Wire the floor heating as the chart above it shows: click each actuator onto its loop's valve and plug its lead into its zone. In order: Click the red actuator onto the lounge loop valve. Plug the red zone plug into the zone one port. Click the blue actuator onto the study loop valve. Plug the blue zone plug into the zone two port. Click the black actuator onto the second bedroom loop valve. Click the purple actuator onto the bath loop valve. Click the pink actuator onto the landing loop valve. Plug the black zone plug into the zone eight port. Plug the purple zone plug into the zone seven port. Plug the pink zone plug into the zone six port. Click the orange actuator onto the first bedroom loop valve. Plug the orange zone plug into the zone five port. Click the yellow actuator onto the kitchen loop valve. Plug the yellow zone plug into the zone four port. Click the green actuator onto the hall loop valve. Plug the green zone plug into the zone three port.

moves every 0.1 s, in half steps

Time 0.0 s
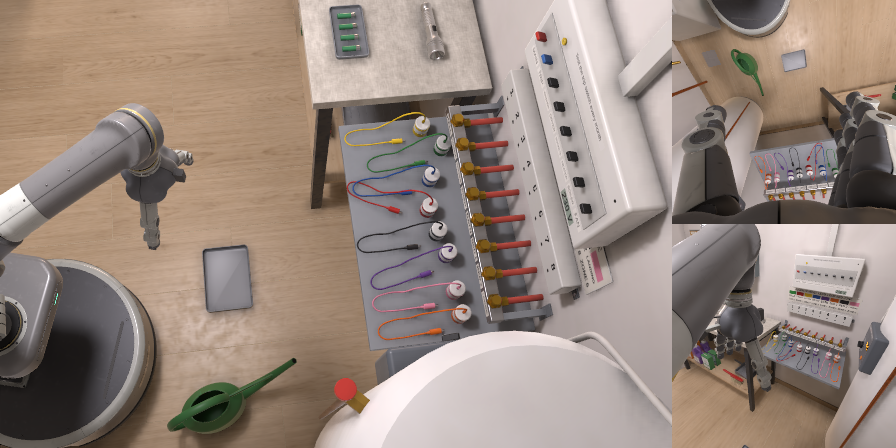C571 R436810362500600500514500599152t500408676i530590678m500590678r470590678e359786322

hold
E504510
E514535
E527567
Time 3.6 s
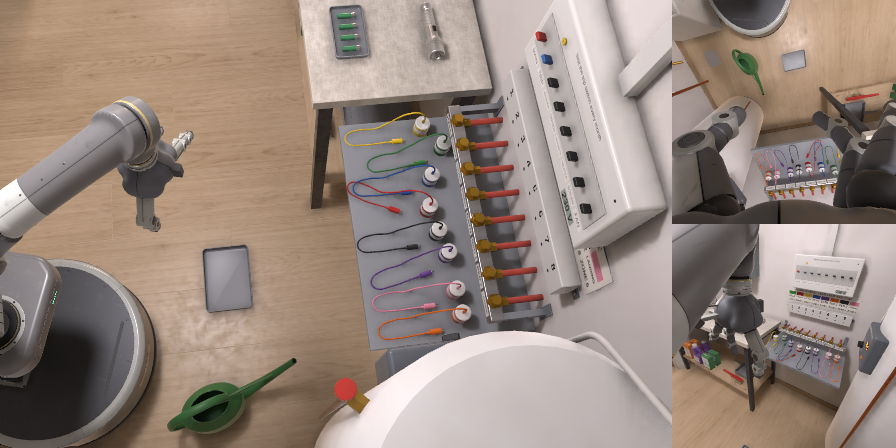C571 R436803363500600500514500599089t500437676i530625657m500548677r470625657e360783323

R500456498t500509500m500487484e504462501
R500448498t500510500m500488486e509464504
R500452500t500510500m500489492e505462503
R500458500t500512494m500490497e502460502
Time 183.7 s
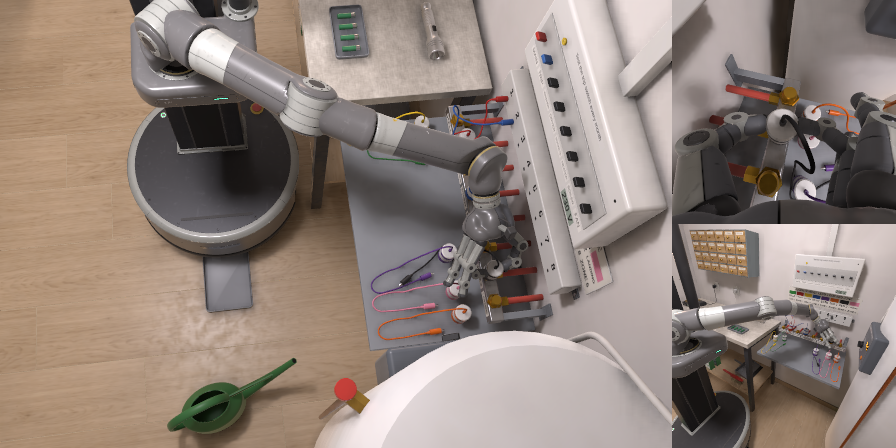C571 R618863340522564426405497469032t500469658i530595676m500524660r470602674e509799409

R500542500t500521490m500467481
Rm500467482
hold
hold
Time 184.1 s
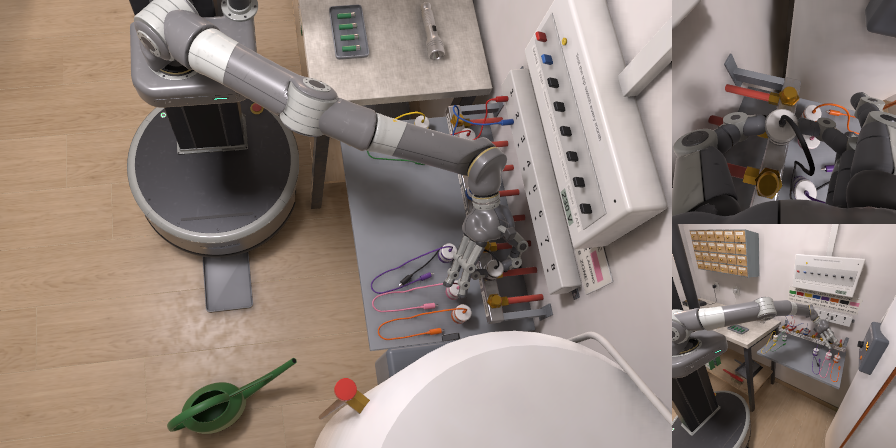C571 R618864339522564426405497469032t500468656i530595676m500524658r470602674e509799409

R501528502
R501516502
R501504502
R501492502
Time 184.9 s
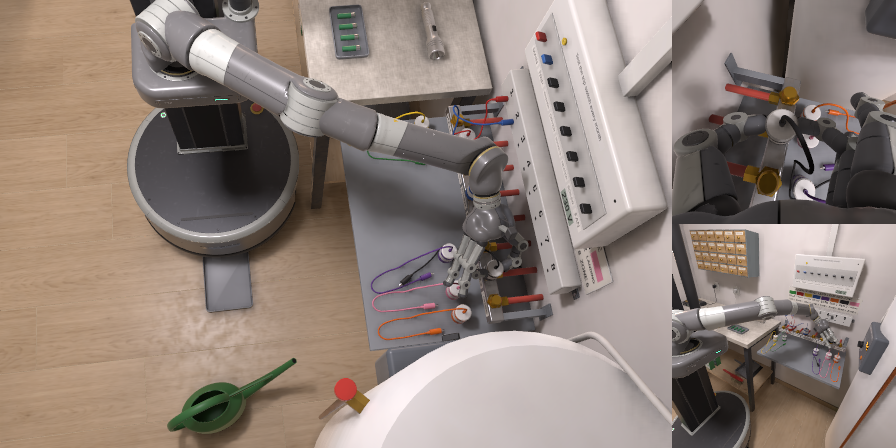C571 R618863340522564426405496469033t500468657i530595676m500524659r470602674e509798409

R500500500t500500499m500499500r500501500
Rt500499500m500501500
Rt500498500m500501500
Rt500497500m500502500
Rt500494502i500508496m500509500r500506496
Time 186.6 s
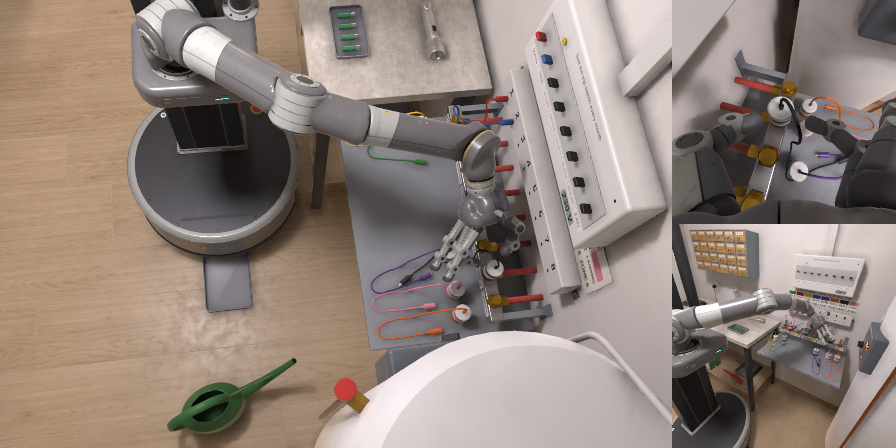C571 R614857348526565429407497463053t500461661i530624657m500537664r470625656e501785404

R458494518505466503500
R456514515508464504500
R451528516508464504500
R451542518507464505500
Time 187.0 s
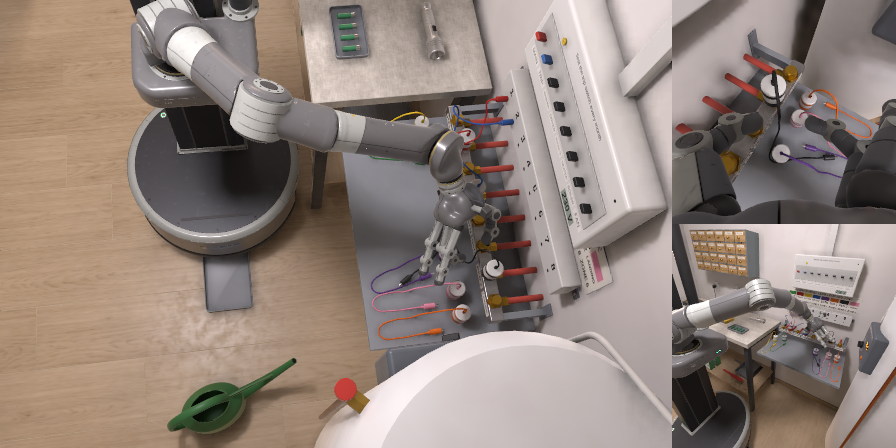C571 R605859352542568440420496440053t500461661i530624657m500537664r470625656e484775393

R451552521507464505500e431500455
R452556523505466503500e435510457
R455554520505468503500e443512463
R465542517505474503500e455512472
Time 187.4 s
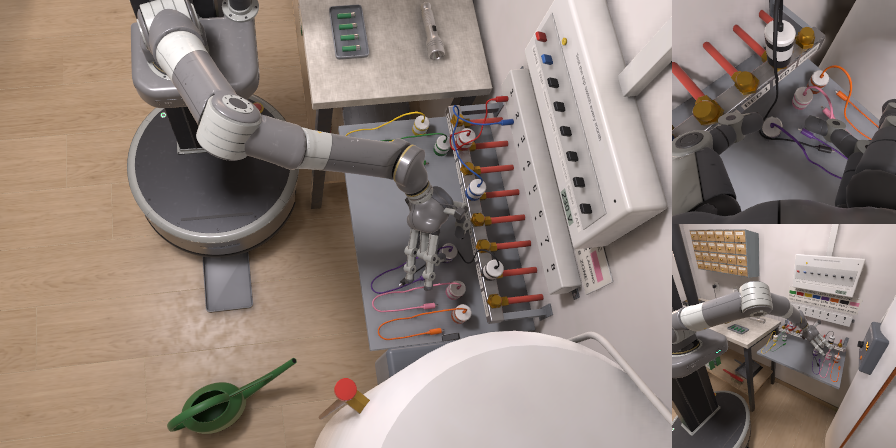C571 R594871357553572455439496421053t500461661i530624657m500537664r470625656e470776385

R477530513502482503500
R488518507501490502500
hold
hold
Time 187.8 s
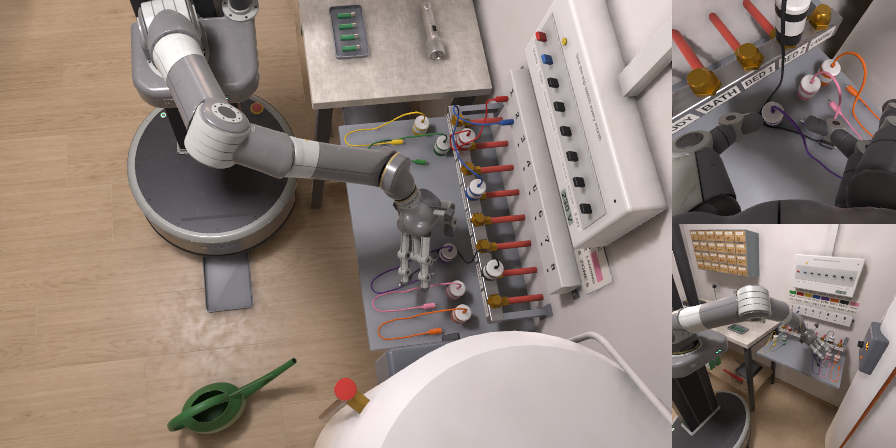C571 R591875359556573461446496416053t500461661i530624657m500537664r470625656e466777382

hold
hold
R508514501
R516530500
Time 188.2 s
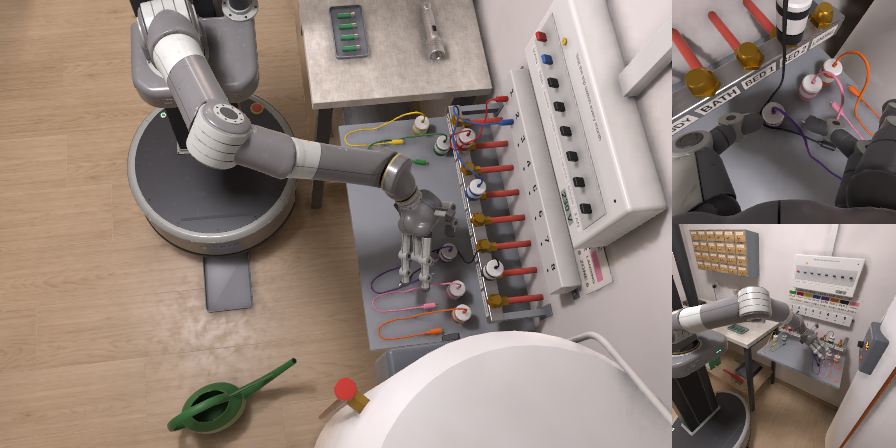C571 R593877359556573461446496416053t500461661i530624657m500537664r470625656e467778382

R520540502
R521542501
R521542501
R520540500e520540497
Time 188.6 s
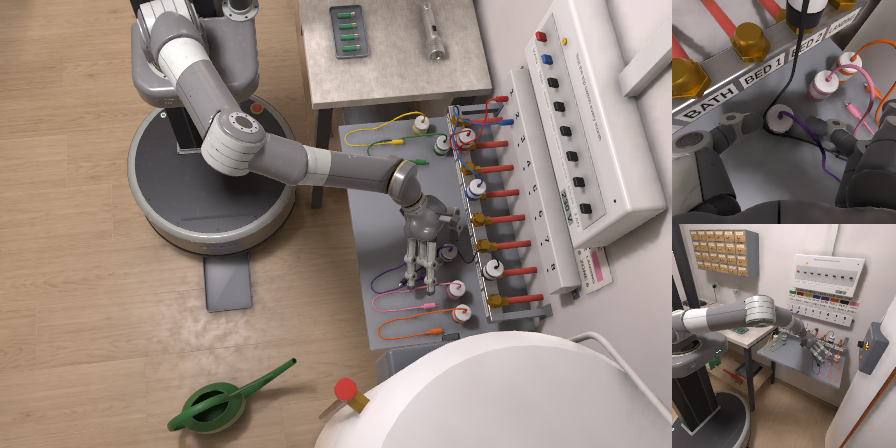C571 R598886359556573461446496416053t500461661i530624657m500537664r470625656e473785382

R516532498e515536496
R513524494
R508512497
hold
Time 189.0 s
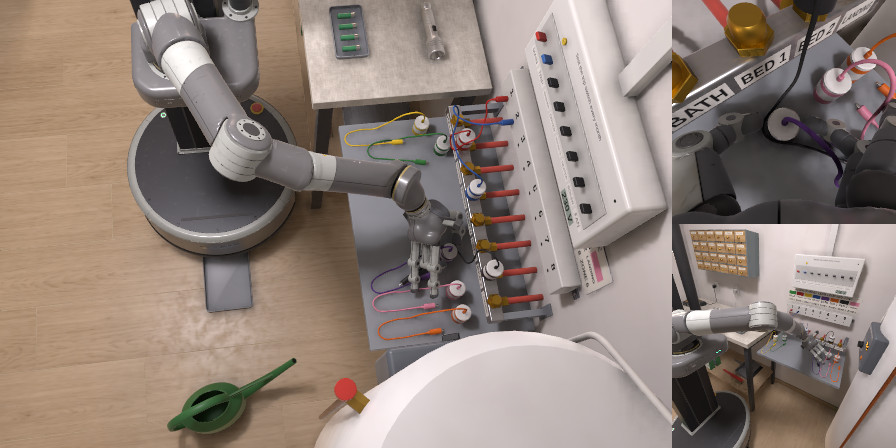C571 R600891359556573461446496416053t500461661i530624657m500537664r470625656e475791381

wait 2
R500500500
Rt500508496m500491496
Rt500512496m500488496
Rm500489497
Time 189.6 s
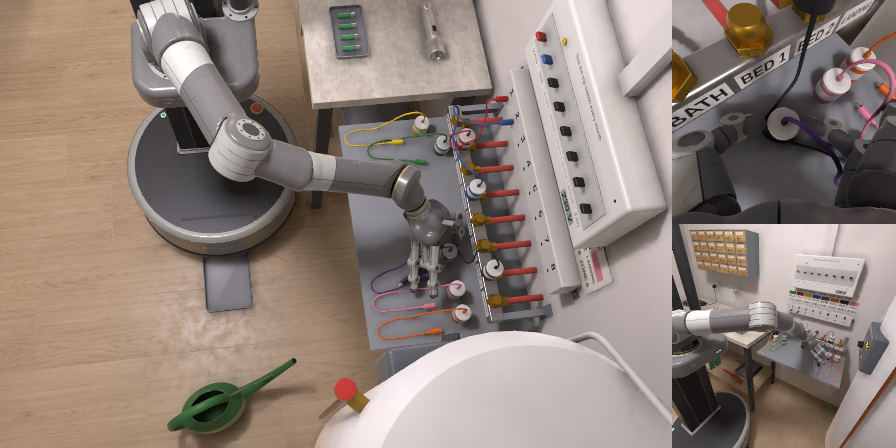C571 R600891359556573461446496416040t500467659i530624657m500530661r470625656e475791381

Rt500506499
Rt500497501i500499501m500493497r500498502
Rt500511495i500494505m500474489r500495505
Rt500519490i500493506m500464480r500493506
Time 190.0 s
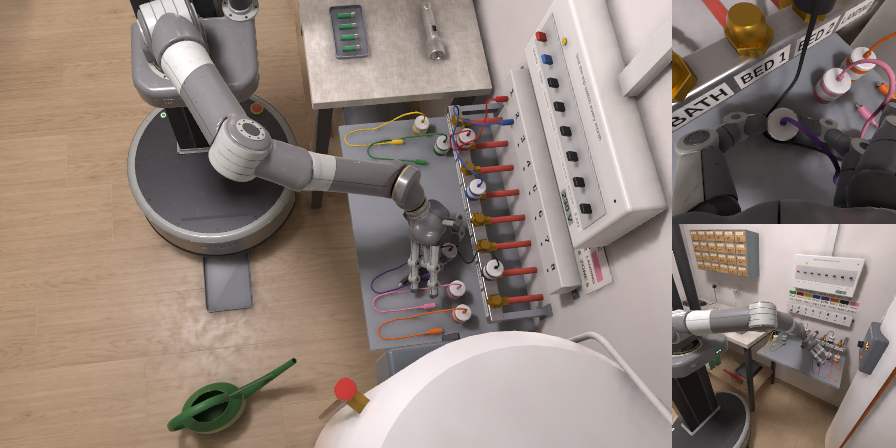C571 R600891359556573461446496416034t500468659i530623659m500525660r470623658e475791381

Rt500522489i500492506m500465480r500493506
Ri500492506r500492506
Rt500522489i500492506r500492506
R500492500i500492505r500492506
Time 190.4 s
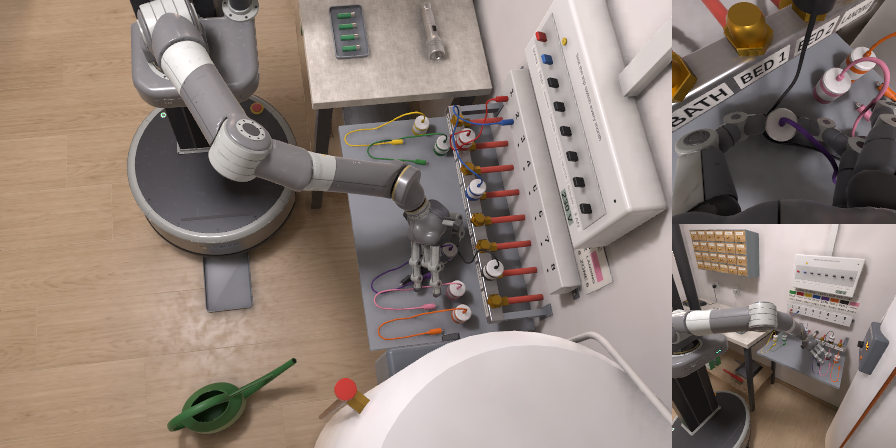C571 R600891359556573461446496416033t500468659i530613666m500524659r470614666e475791381

R500478500i500492505r500492505
R498466501i500492505r500492505
R497458500i500492505r500494504
R493450495i500492505r500493504
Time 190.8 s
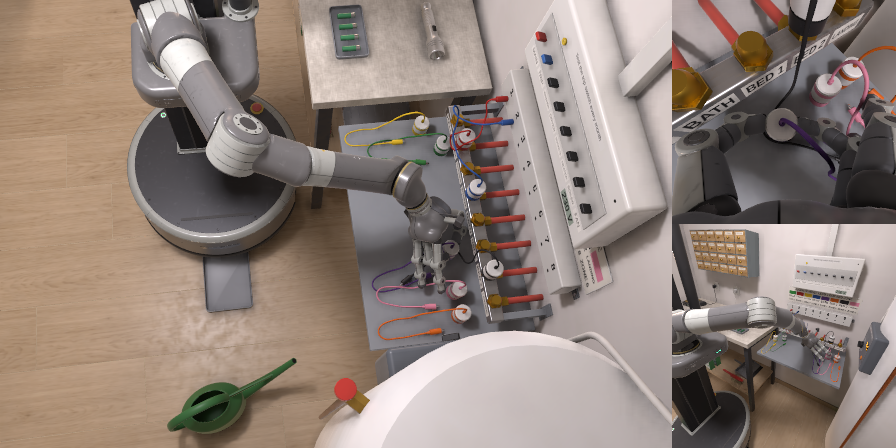C571 R600884359556573461446496416032t500468659i530604672m500524659r470605672e474786382

R487442487i500493504m500467481r500496502e477462503
R485440484e473464501
R485446484i500498501r500498501e476468501
R491464492t500521489i500499500r500497501
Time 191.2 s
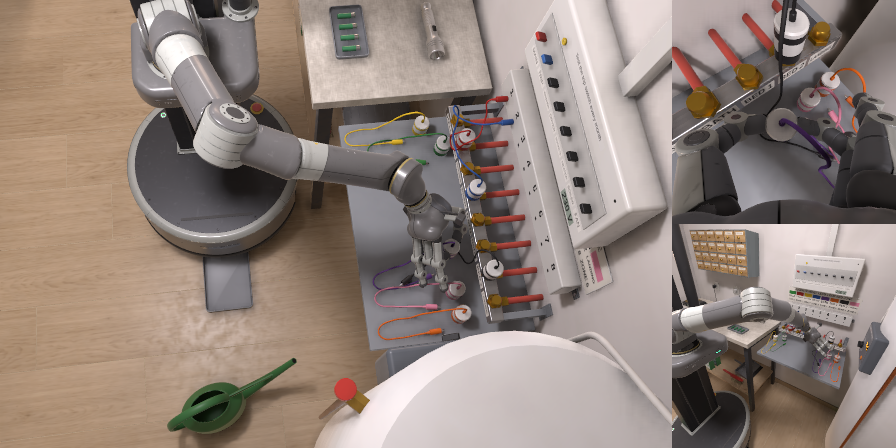C571 R597872355556573461446496416032t500468659i530597676m500524659r470601674e469778383

hold
R500496500i500499500r500497501
Ri500498501r500496501
hold
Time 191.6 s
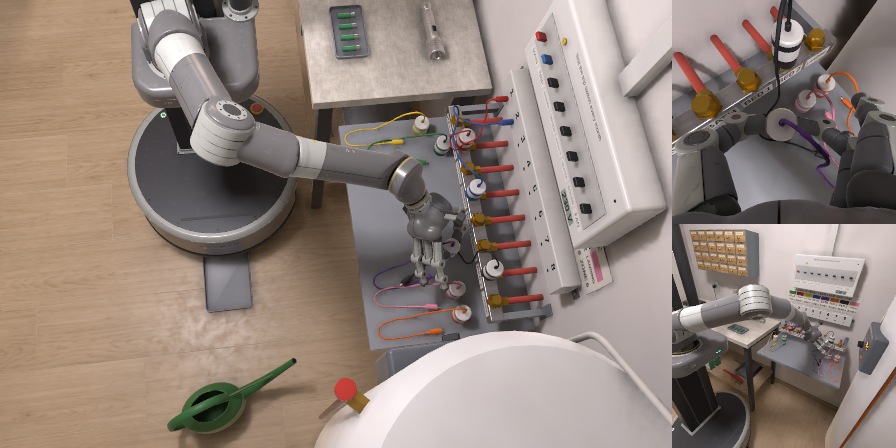C571 R596870355556573461446496416032t500468658i530596676m500524659r470596676e468777383

R499500498
R498490497
R495472491
R492452486
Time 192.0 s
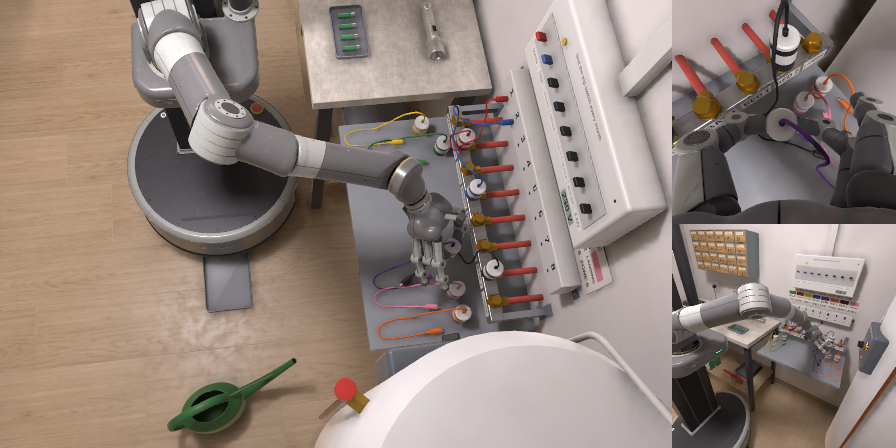C571 R596869355556573461446496416032t500468658i530595677m500524659r470594676e467775384

R489440483
R489434483
R492432483e478474505
R494432487e480480503
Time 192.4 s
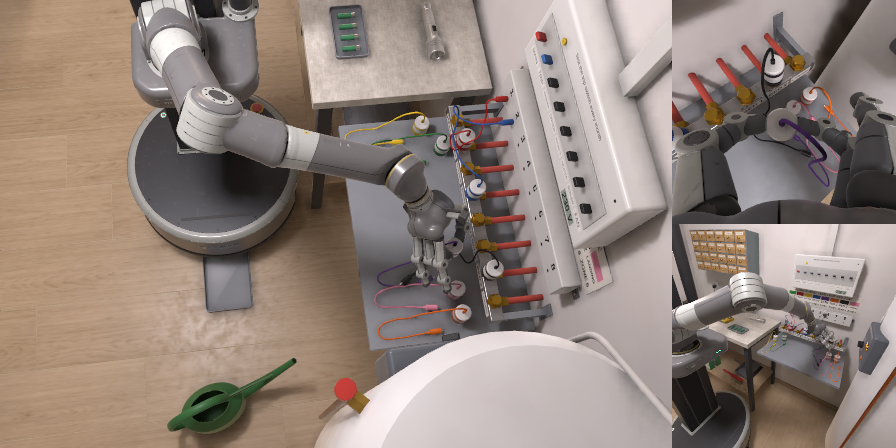C571 R594853351556573461446496416032t500468658i530595677m500524659r470594676e463768385

R494432487
R495432491
R495430491
R498432491
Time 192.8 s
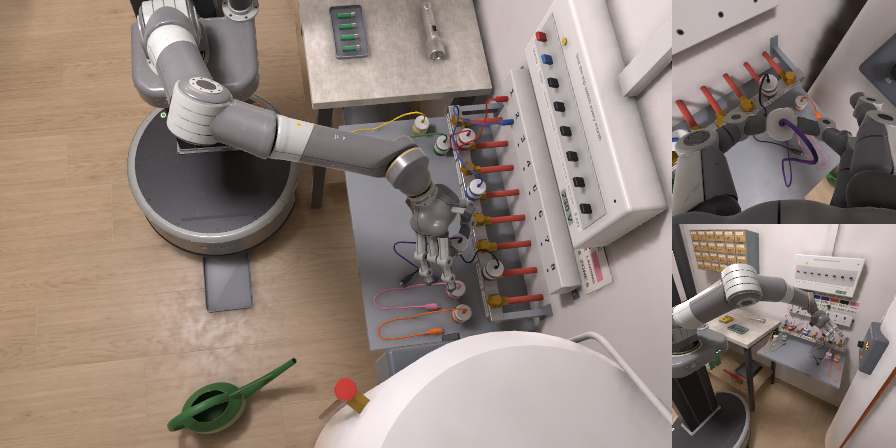C571 R593838348556573461446496416032t500468658i530595677m500524659r470594676e459763387

R499430493
R499430496
R499430496
R501430494e497490505
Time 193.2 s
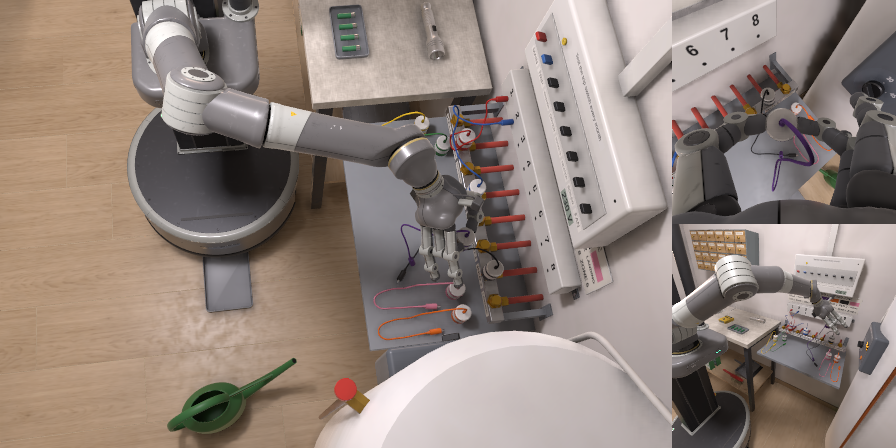C571 R593823347556573461446496416032t500468658i530595677m500524659r470594676e457759390

R502432496
R502432499
R503430500
R503430500
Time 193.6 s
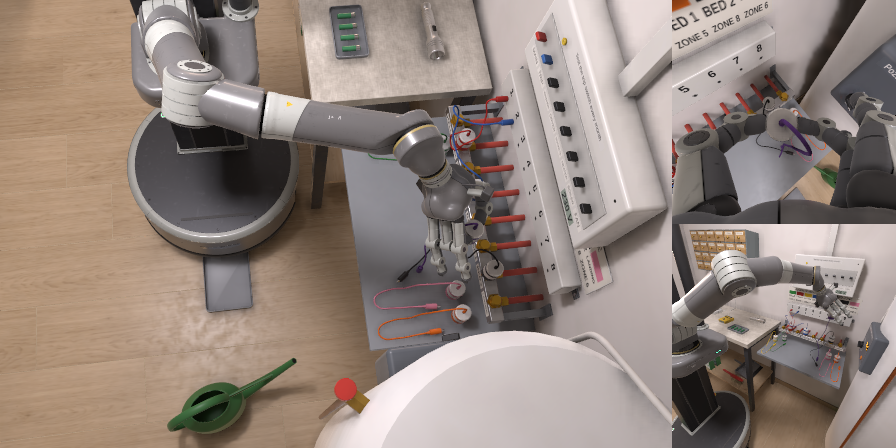C571 R593807346556573461446496416032t500468658i530595677m500524659r470594676e457756392

R504432502
R504438502
R504444502
R503462500
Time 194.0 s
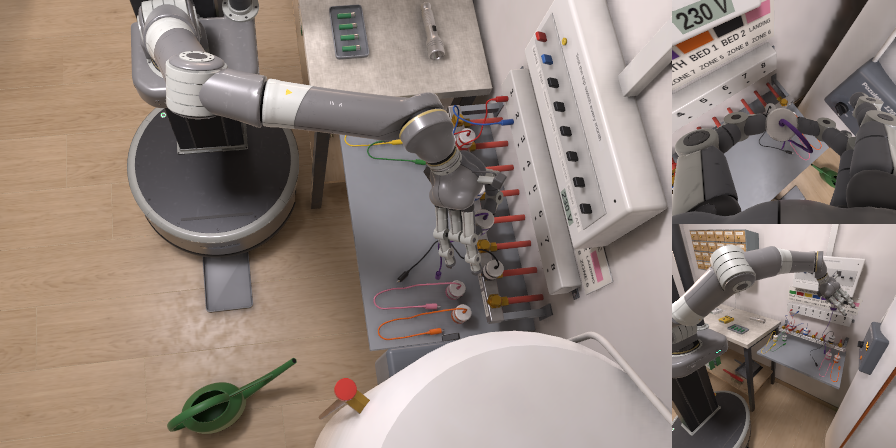C571 R594793347556573461446496416032t500468658i530595677m500524659r470594676e459753394

R500484500
hold
hold
hold
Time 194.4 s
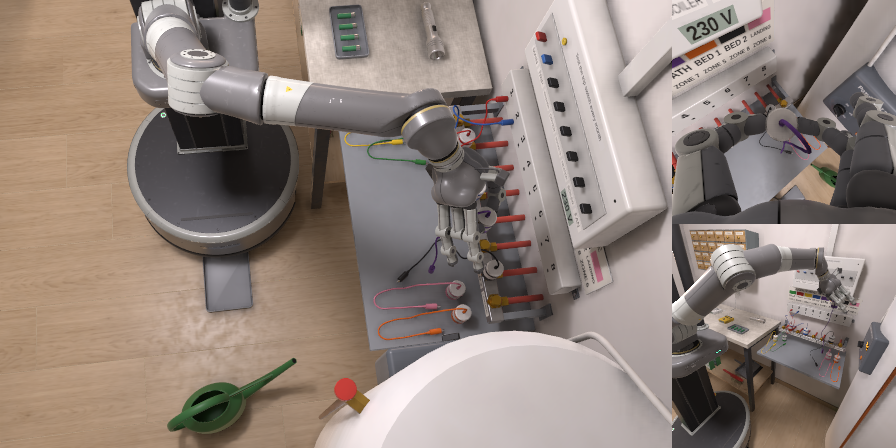C571 R594791347556573461446496416032t500468658i530595677m500524659r470594676e459753395

hold
hold
hold
hold
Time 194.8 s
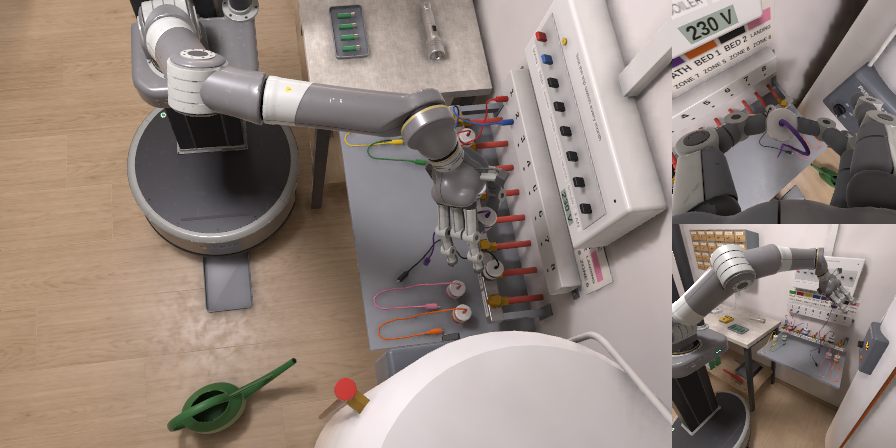C571 R594792347556573461446496416032t500468658i530595677m500524659r470594676e459753395

hold
hold
hold
hold
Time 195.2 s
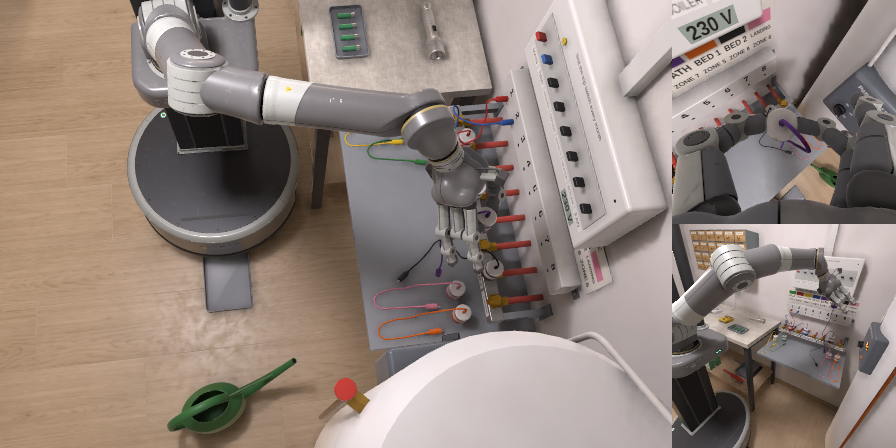C571 R594792347556573461446496416032t500468658i530595677m500524659r470594676e459753395

hold
hold
hold
hold
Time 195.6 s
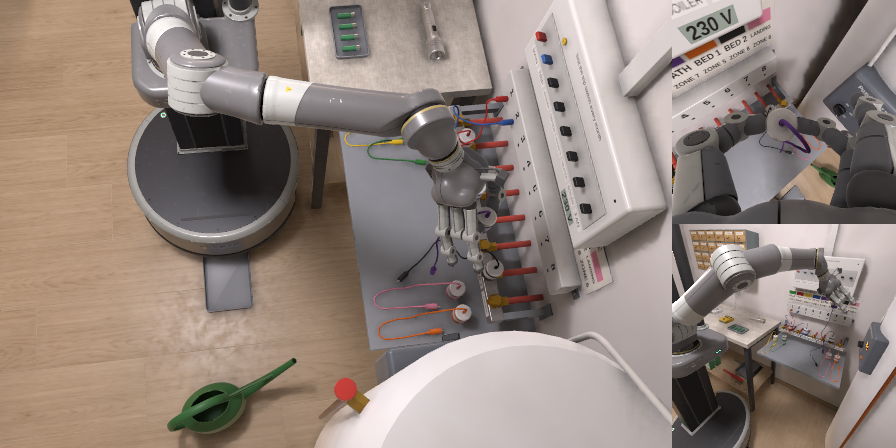C571 R594792347556573461446496416032t500468658i530595677m500524659r470594676e459753395

hold
hold
hold
hold
